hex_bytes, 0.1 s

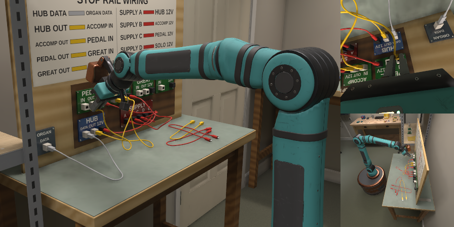R -243 335 1273, -57 68 45, -62 0 -78, 12. Base. Camera 1374, 0 27 96, 100 -1 0

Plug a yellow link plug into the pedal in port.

7E07FD821800800800FE1800800800
